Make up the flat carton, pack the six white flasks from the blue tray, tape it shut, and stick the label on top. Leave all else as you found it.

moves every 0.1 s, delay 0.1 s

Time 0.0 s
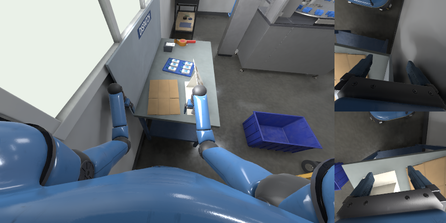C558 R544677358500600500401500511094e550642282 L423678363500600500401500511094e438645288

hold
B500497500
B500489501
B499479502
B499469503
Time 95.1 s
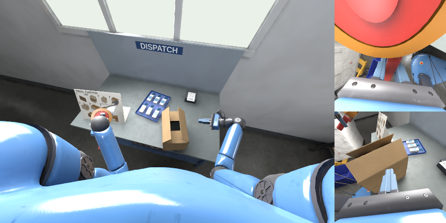C558 R554676341418548531535500594000e562652254 L398670309461592505592539503026e450653242

hold
hold
hold
L501499499
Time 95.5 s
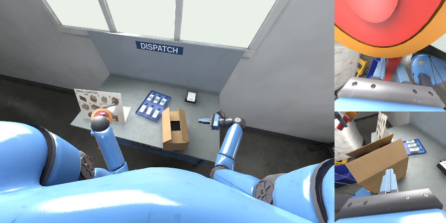C558 R554676341418549531535500594000e562652254 L398670309461592505592539503026e450653242

R500504500e500504500 L500503500e500504500
R500511500e500511500 L500509500e499511501
R500517499e500518500 L500515500e499518501
R500521500e500521500 L501520500e500521500
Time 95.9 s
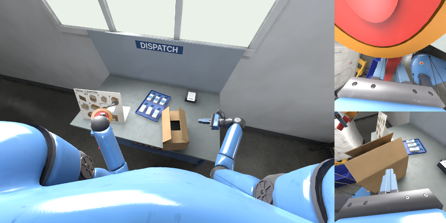C558 R554676341418548531535500594000e562652254 L398670309461592504592539503026e450653242

R500526500e500522500 L501525500e501521498
R501526500e500521500 L501525500e501521497
R501523499e500521500 L500521500e500521499
R500520499e500521500 L500518500e500521500
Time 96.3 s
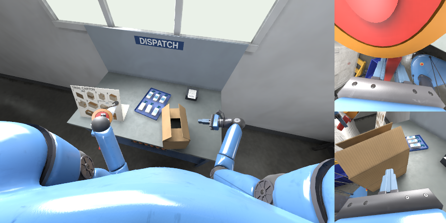C558 R554677341418548531535500594000e562652254 L398672309461592504592539503026e451653241

R500521499e500521500 L500520499e500521500
R500520500e500521500 L501520500e500521500
R500521500e500521500 L501520500e500521500
R500521500e500521500 L500519500e500521500
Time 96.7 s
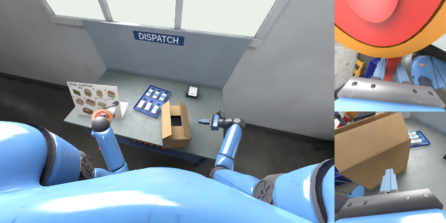C558 R554677341418548531535500594000e562653254 L398671309461592504592539503026e451654241

R500521499e500521500 L500519500e500521500
R500521499e500521500 L501519500e500521500
R500519500e500521500 L501518500e500521500
R501515500e500521501 L500514499e499521502
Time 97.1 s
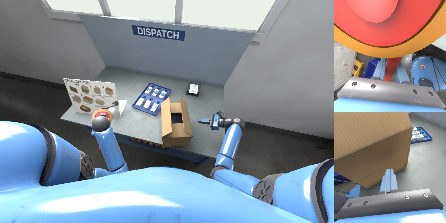C558 R554677341418548531535500594000e562652254 L398671309461592504592539503026e451653241

R501509500e500515500 L500508500e499516503
hold
hold
hold
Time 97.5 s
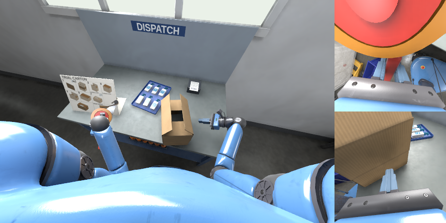C558 R554675341418548531535500594000e562652254 L398669309461592504592539503026e450653242

R500501499
hold
R498494502503499500540 L503499500500504501500
R494474508514496499540 L512501502497518502500
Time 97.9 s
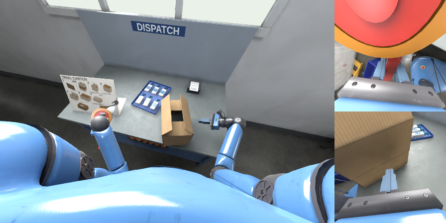C558 R554675341418548531535500594000e562652254 L398670309461592505592539502026e450653241

R490456512524493499540 L520502504494530503500
R490450513527492499540 L523501505494534503500
R492448513528492500540 L523501505494534503500
R494448513528492500540 L523502506495534504500
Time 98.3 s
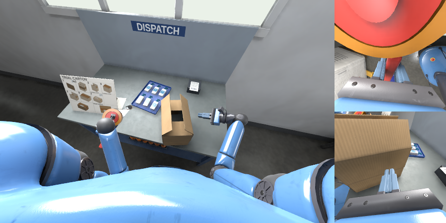C558 R550660346416540537527472592009e562652255 L406671311460591512584542464026e451652235

R494448514527492500540 L523502507496535505500
R491448514528492500540 L523501507497535505500
R487449513529492501540 L523501507498535505500
R480452513530492502527 L524501508500535506500
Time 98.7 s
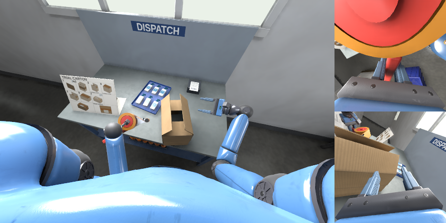C558 R546634353411522540515431571074e565649264 L417672314462589527544542421026e450649223

R471458512530492502500 L525501508502535506500
R462468511529493502500 L527501508503535505500
R455478510528493504500 L530500508504535505500
R451488508526493505500 L534500506506535504500
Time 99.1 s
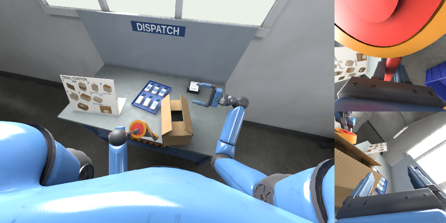C558 R535618358406505535511409540093e564648268 L426673317471585544498545411026e448646215

R450495506524494504500 L538499503509534502500
R450500504522495504500 L542497499510534501500
R457503502519496504500 L545495495511534500500
R476503501510498503500 L549492489513534498500
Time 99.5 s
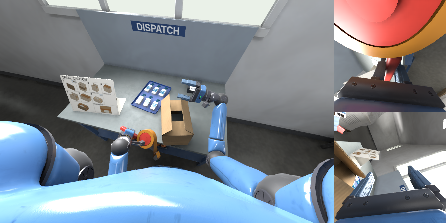C558 R513615360404487524515401505093e558647271 L442673319493577563451552430026e446640202

L551488483515533496500
L552483478516531494500
R501501499 L551478474517529493500
R500501500500500500500 L548473472519527493500
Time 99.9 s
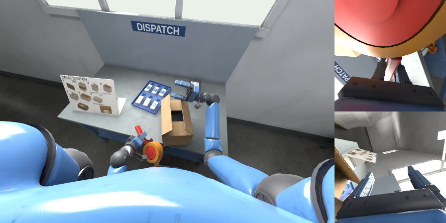C558 R506616361404482521517402497093e556647272 L466667311534559573427566481026e445627186

L544469472520526493500
L542464473522525493500
L539458475525524493500
L535456477527522494500
